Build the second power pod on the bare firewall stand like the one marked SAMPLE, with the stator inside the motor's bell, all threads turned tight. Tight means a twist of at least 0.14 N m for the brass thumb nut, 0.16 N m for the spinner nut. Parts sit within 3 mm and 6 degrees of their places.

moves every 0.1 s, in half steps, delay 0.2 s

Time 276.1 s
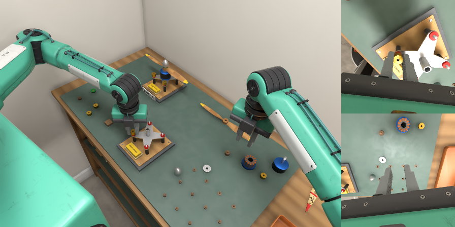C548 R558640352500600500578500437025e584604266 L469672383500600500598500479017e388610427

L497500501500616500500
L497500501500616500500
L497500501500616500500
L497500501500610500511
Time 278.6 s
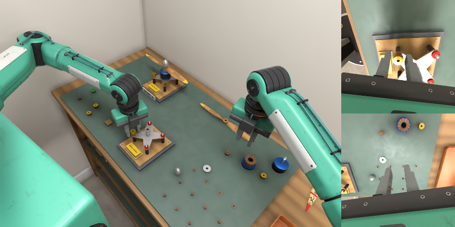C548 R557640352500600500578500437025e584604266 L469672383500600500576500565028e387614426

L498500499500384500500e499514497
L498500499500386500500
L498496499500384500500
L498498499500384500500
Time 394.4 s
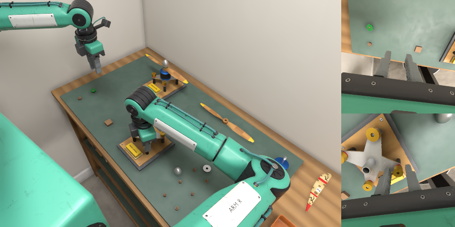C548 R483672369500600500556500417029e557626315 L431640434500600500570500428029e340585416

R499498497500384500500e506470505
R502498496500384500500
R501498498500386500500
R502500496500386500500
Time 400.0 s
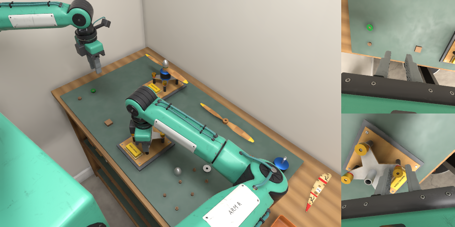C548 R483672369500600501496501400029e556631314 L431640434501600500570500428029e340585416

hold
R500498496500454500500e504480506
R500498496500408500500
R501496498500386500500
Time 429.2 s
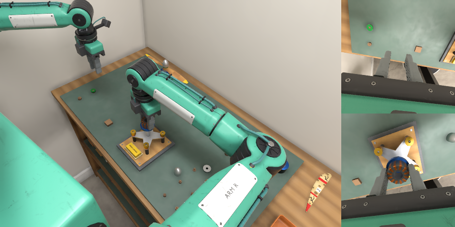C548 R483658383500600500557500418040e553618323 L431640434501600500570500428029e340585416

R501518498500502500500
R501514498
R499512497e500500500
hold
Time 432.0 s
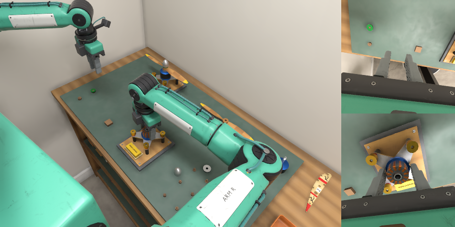C548 R484671383500600500556500417050e552623321 L431640434501600500570500428029e340585416

R506420496
R514406494500498500471e514444503
R533400492e528412493
R553404488500498500500e537416478
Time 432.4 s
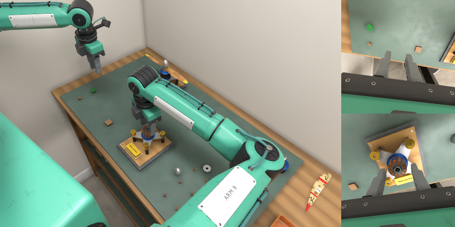C548 R484659383500600500556500417050e554616322 L431640434501600500570500428029e340585416

R573420482500496500500e543444461
R589442477e548450448
R601462476500496500500e555450433
R607476477e552464430
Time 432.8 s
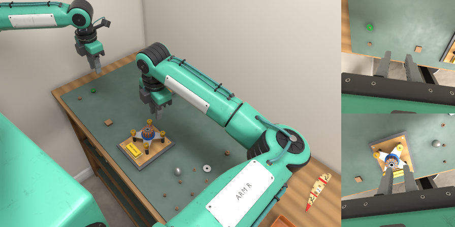C548 R496642380500600500558500419021e563601314 L431640434501600500570500428029e340585416

R608492475500496500500
R610500476
R610508476500496500500
R609514473
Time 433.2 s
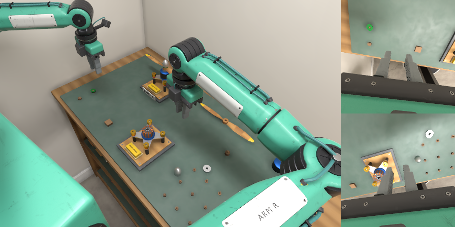C548 R518638376500600500560501420021e573597299 L431640434501600500570500428029e340586416

R606520474500496500500
R608524475e523506440
R605528476498498499500
R605530476501496498500
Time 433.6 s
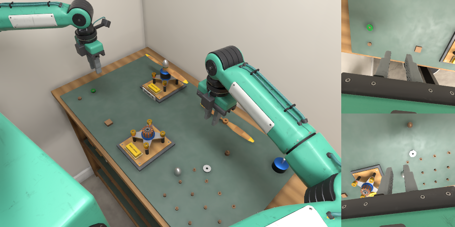C548 R541641371499600500562501422021e579600285 L431640434501600500570500428029e340586416

R603534477501496498500
R603536477
R603538477500498500500
R601540476500496500500e506508470
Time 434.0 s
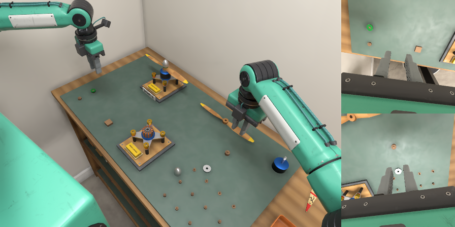C548 R563648366500600500564500423021e582603275 L432640434501600500570500428029e340585416

R600542477
R597542478501496498500
R595548478e499530488
R590548479501498498500e498528495
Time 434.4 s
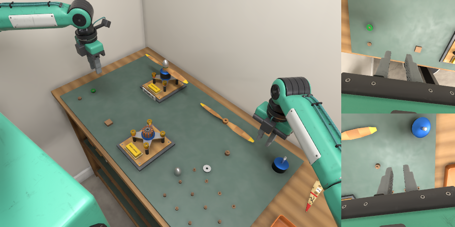C548 R584657362499600500566500424021e583605268 L432640434500600500570500428029e340586416

R568542484500498500500
R543530490
R519516494
R504504495501500498500
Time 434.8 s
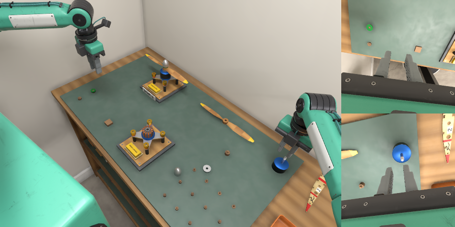C548 R601666359499600500567501426021e583609267 L432640434500600500570500428029e340585416

hold
hold
hold
hold
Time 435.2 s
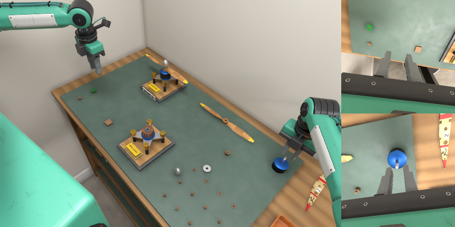C548 R602668358500600500567500426021e583610267 L432640434500600500570500428029e340585416

R497498501
hold
R497498501
hold
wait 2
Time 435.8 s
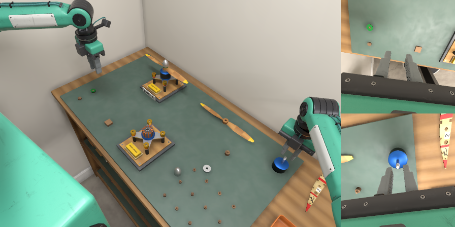C548 R602668359500600500567500426021e583610267 L432640434500600500570500428029e340585416

R499508497
R499518497
R499530497
R498534499
R499532497
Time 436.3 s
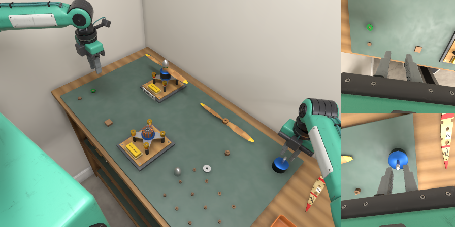C548 R602670358500600500567500426021e583611267 L432640434500600500570500428029e340585416

R499524497
R499514497
R499508497
hold
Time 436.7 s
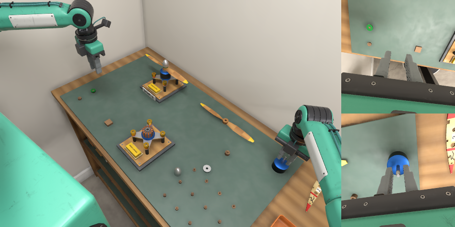C548 R602677359500600500567500426021e582614268 L432640434500600500570500428029e340585416

hold
R498498499500500500479
hold
hold
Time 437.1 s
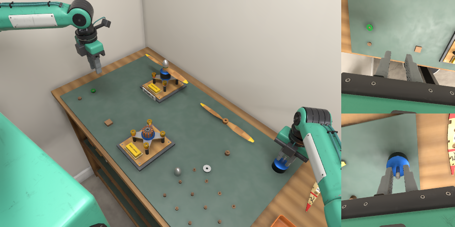C548 R602678358500600500567500426021e582614268 L432640434500600500570500428029e340585416

hold
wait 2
R491488500
R479476501
R456466508
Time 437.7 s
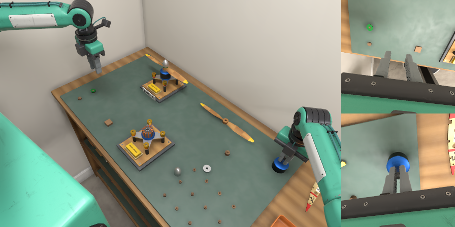C548 R601677359500600500567500426007e582614268 L432640434500600500570500428029e340585416

R432462511e501484507
R409462518500498500500
R397462519
R390466520
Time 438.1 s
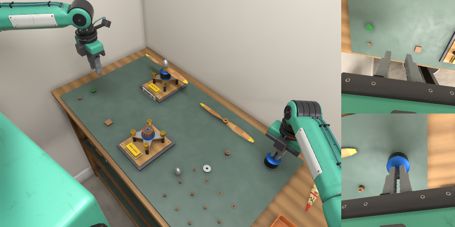C548 R589670361500600500567500426007e583611268 L432640434500600500570500428029e340585416

R388466521
R388468521e492496539
R388470521e490492548
R389472522500498500500e487492554
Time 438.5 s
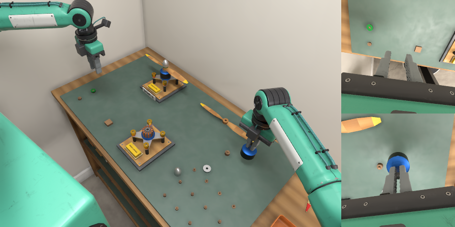C548 R566664366500600500568500426007e582611274 L432640434500600500570500428029e340585416

R388474521
R388474521
R388474519
R390476520
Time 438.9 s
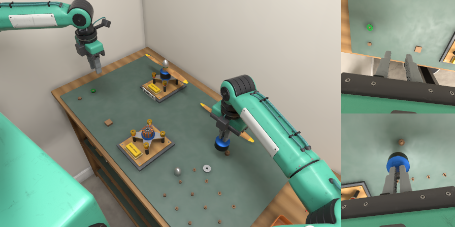C548 R543659371500600500568500427007e579610285 L432640434500600500570500428029e340585416

R388476521e470492570
R388478521
R388478521
R388480519
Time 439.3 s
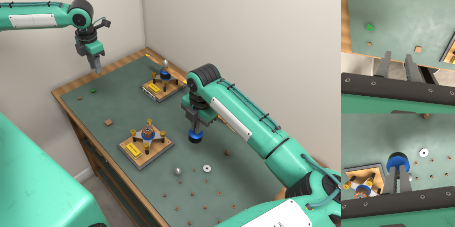C548 R519654375500600500568500427007e572608300 L431640434500600500570500428029e340585416

R388480519500498500500
R390482520
R395486520
R418494513
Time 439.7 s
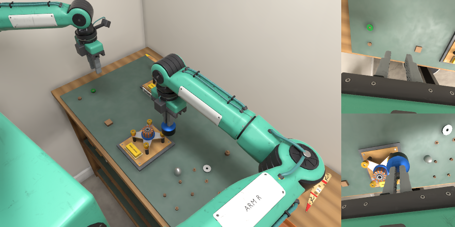C548 R496651380500600500569499427007e561608316 L431640434500600500570500428029e340585416

R446500507e468498533
R475502501
R492500498502500501500
hold
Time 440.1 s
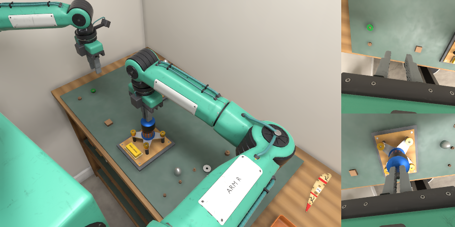C548 R483651383500600500569499427007e554607324 L431640434501600500570500428029e340585416

hold
hold
hold
R502496496
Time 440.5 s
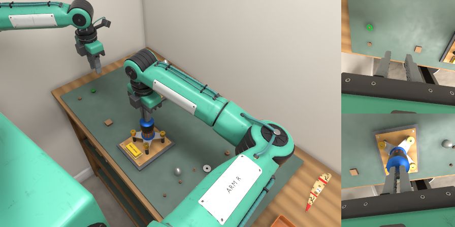C548 R483651383500600500569500427007e554608324 L431640434501600500570500428029e340585416

hold
hold
R502498496
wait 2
R500508496
R500518496
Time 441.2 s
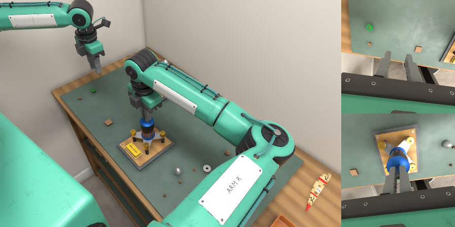C548 R483651383500600500569500427007e554608324 L431640434501600500570500428029e340585416

R502522496
R501518498
R501514498
R500512496
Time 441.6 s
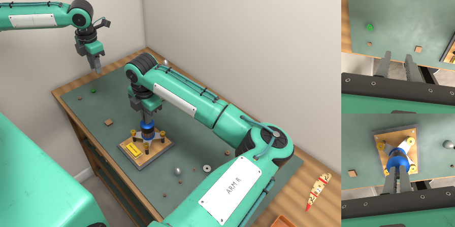C548 R483654383500600500569500427007e554610323 L431640434501600500570500428029e340585416

R500506496
hold
hold
R501508498
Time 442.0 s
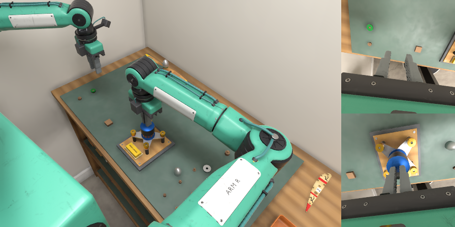C548 R483657383500600500569500427007e554611323 L431640434501600500570500428029e340585416

R501518498
R501520498
R501514498
R502508496
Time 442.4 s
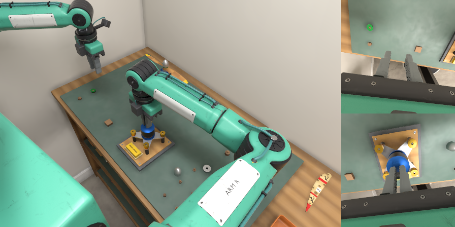C548 R483660383500600500569500427007e554613323 L431640434501600500570500428029e340585416

R502506496500500500510
hold
hold
hold
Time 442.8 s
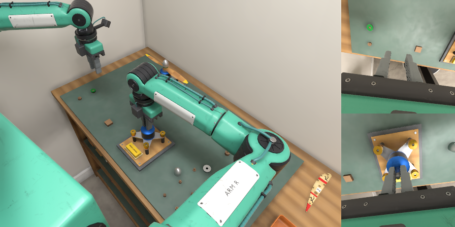C548 R484662383500600500569500427017e554614323 L431640434501600500570500428029e340585416

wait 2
R499476497
R499452497
R502424496
R510410494500498500524e509450500
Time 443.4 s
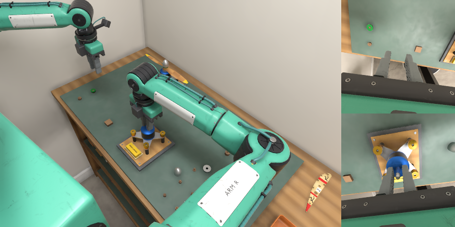C548 R483659383500600500569500427017e554612323 L431640434500600500570500428029e340585416

R528408483500496500500e523442485
R550422471500496500500e539426466
R572458462500494500500e555448442
R586494455500494500500
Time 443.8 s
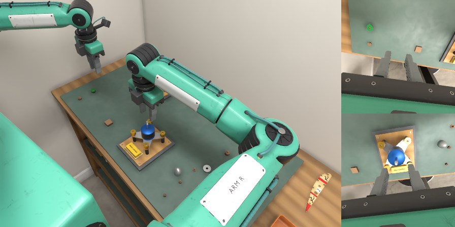C548 R487642381500600500570500429041e558599320 L431640434501600500570500428029e340585416

R588526452500494500500
R584544454500494500500
R579556456500494500500
R574562458500494500500
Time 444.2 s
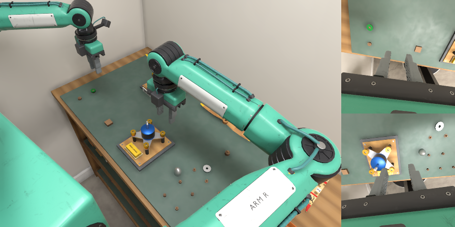C548 R504642372500600501573501432041e570600305 L432640434501600500570500428029e340585416

R571568459
R569570463500496500500e527528431
R567572464500494500500
R564576464500494500500
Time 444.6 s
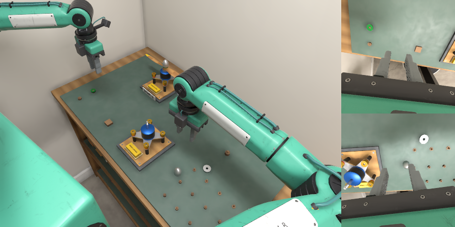C548 R520655364500600500575501434041e577607289 L431640434501600500570500428029e340585416

R558580468500494500500e510548443
R552578472
R536564480501496498500
R521546488
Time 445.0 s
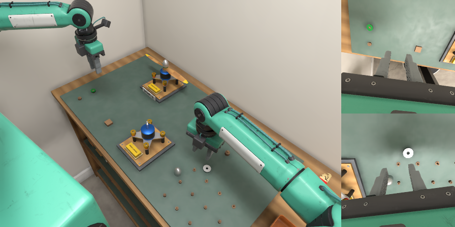C548 R533672358499600500578501438041e580615276 L431640434501600500570500428029e340585416

R507524495
hold
hold
hold
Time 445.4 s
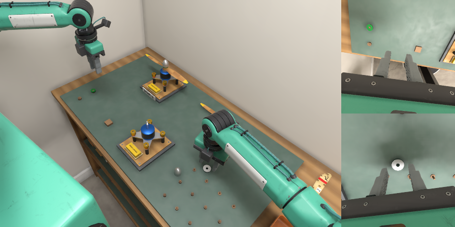C548 R537680356500600500579500439041e580618274 L432640434500600500570500428029e340585416

hold
R499510497
R499524497
R501534498
R501532498
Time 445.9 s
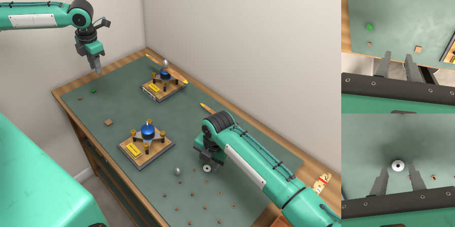C548 R537683356500600500579500439041e580619274 L431640434501600500570500428029e340585416

R499522497
R499512497500500500500
hold
hold
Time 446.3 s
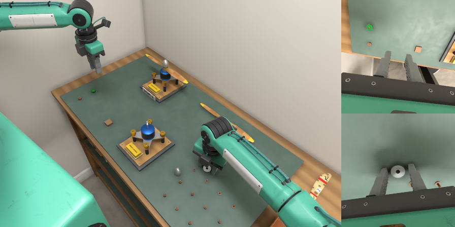C548 R537688356500600500579500439041e579622274 L432640434500600500570500428029e340585416

R501500498500500500460
hold
hold
hold
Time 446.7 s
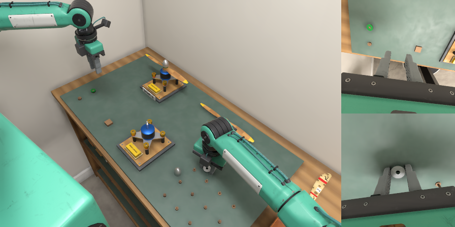C548 R537688356500600500579500439025e579622274 L431640434501600500570500428029e340585416

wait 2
R496486498
R493472501
R478452509
R463438517e497474538
R443430526
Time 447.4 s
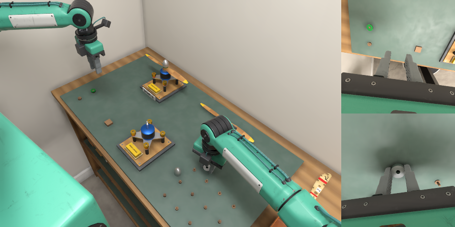C548 R536684356500600500579500439025e579620275 L432640434500600500570500428029e340585416

R430430535
R421434539
R416438539
R415440538
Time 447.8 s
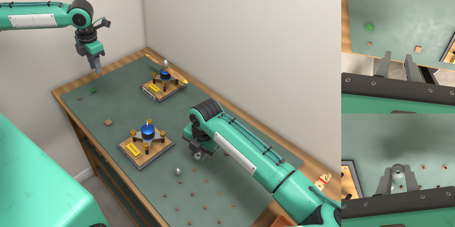C548 R523671362500600500579500439025e576615289 L431640434500600500570500428029e340585416

R414444540e457476588
R413448542e453474586
R411452541e448478584
R411456541e443480581
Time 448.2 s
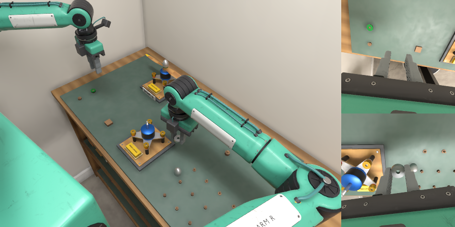C548 R506659371500600500579500439025e568610307 L431640434500600500570500428029e340585416

R415462541
R431476531
R453490519
R479498507
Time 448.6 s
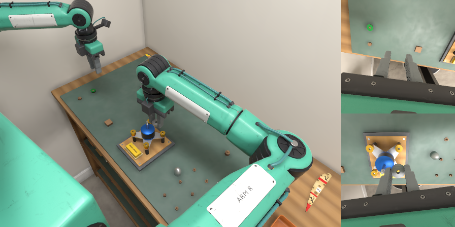C548 R488651380500600500579500439025e556607322 L431640434500600500570500428029e340585416

hold
hold
R501498498
R501500498
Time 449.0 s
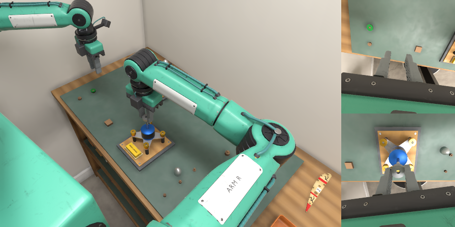C548 R483650382500600500579500439025e554607324 L432640434500600500570500428029e340585416

R501508498
R502518496
R502520496
R500520496
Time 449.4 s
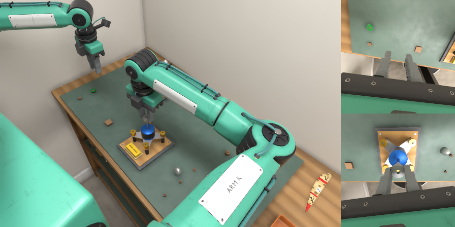C548 R483652383500600500579500439025e554608324 L431640434501600500570500428029e340585416

R500516496
R499512497
R501506498
hold
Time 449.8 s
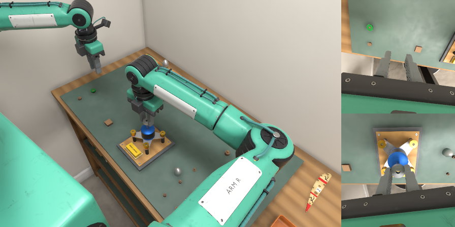C548 R483656382500600500579500439025e554610323 L431640434501600500570500428029e340585416

hold
hold
R500502496
R500508496
R500510496
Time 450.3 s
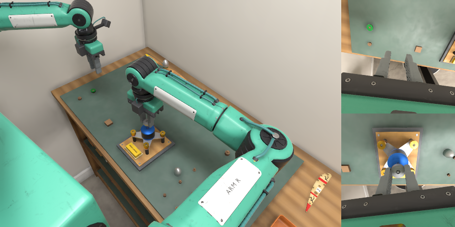C548 R483656383500600500579500439025e554610323 L431640434501600500570500428029e340585416

R501510498
R501506498
hold
hold
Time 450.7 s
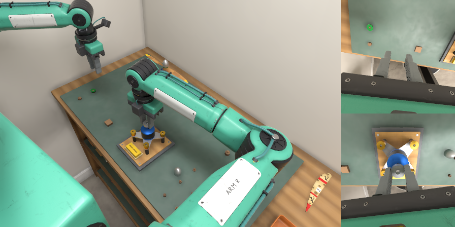C548 R483658382500600500579500439025e554611323 L431640434501600500570500428029e340585416

R501500498
R501496498
hold
R499496497
R500502496
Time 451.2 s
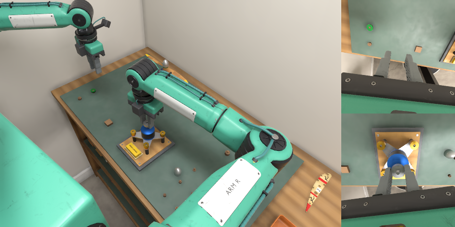C548 R484658383500600500579500439025e554611323 L431640434500600500570500428029e340585416

R500506496
R500506496
hold
hold
